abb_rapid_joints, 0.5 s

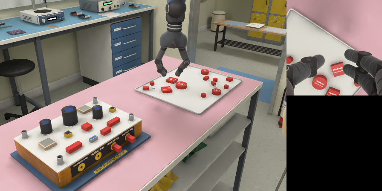R joints 92 54 -110 108 -71 -6 115, 701 -360 144, 2 1 -100, 89 46 3, 35, tips 0 -29 177, 15 28 178, -15 28 178. Torso joints 898. Base. Camera 108 608 616, 54 -70 -46, -79 -61 0
MoveAbsJ [91.7,54.1,-109.9,107.6,-70.7,-5.5,115.1], vmax, fine, tool0;
g_MoveTo 34.5;
Set_thumb [0.0,-29.2,176.9];
Set_index [15.2,27.8,178.2];
Set_middle [-15.2,27.8,177.9];
Set_torso [898.5];
Set_base [0.0,0.0,0.0];

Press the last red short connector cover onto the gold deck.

MoveAbsJ [90.8,63.7,-111.2,101.7,-69.5,-4.3,113.7], vmax, fine, tool0;
g_MoveTo 34.6;
Set_index [15.2,28.0,178.5];
Set_middle [-15.2,27.7,178.0];
Set_torso [900.0];
